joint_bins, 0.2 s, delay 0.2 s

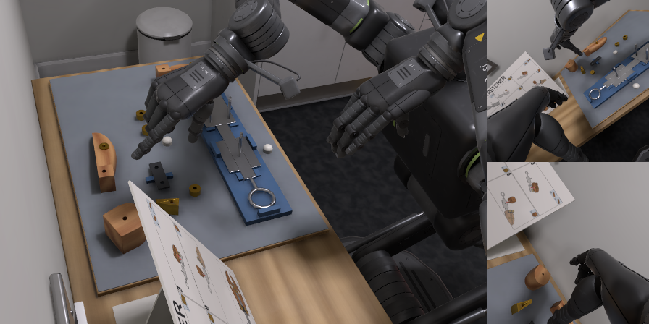R joints 133 20 -97 95 69 -63 53, 605 23 168, 36 -3 -93, 83 47 30, 71, tips 15 -12 123, 15 104 124, 6 44 74, -10 40 66, -21 39 60. L joints 138 35 -59 130 109 -114 99, 310 106 209, 0 0 -100, -100 0 0, 96, tips 15 12 123, 21 -106 124, 4 -106 125, -13 -107 122, -28 -104 102. Torso joints 143. Camera 715 605 718, -27 -66 -70, -95 30 9

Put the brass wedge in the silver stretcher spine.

136 122 126 119 146 105 154 189 128 128 128 128 128 128 128 128 128 128 128 128 128 128 128 129 128 129 127 129 127 128 255 128 128 128 128 128 128 128 128 128 128 128 128 128 128 128 127
